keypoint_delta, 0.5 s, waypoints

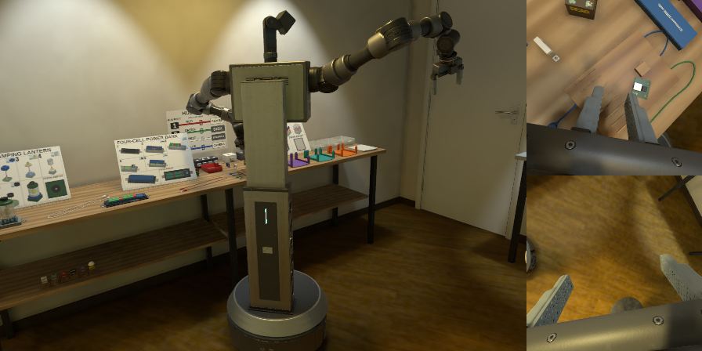R 806 113 1651, 23 90 37, 94 -30 16, 110. L -113 509 2199, 19 88 43, 92 0 -40, 28. Base. Camera 623, -1 28 96, 100 4 0

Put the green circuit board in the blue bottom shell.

R499500499501499501501499501 L561524513503501492506501498
